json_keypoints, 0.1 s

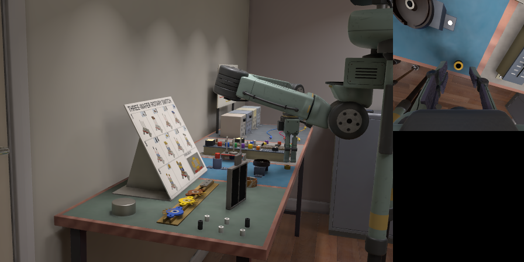R 466 -270 802, 0 0 -100, 47 -89 0, 48. Base. Camera 35 1279 1141, 47 -87 -16, -88 -48 2
{"arm": {"points": [466.5, -270.2, 922.1, 450.6, -240.3, 802.1, 482.1, -300.3, 802.1]}, "base": [0.0, 0.0, 0.000]}

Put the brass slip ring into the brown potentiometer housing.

{"arm": {"points": [467.5, -270.8, 913.2, 454.2, -246.2, 793.2, 480.4, -295.3, 793.1]}, "base": [-0.2, 0.0, 0.000]}
